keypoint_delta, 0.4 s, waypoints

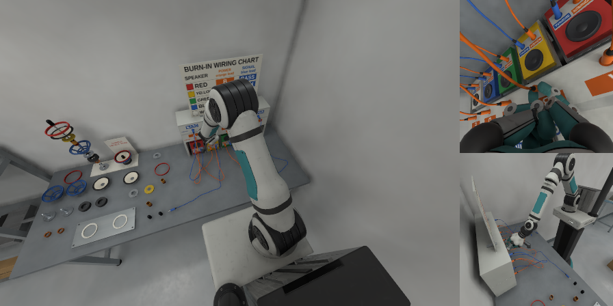R -116 739 697, -1 76 65, -21 -64 74, 24, tips 0 40 59, -14 10 70, 12 -1 138, -9 2 138, 11 0 74. Base. Camera 918, 0 80 61, 100 0 0

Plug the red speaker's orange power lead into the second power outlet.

R500500498497491511503509489t500497523i520488453m489503498r514500495l484504446 B501500500
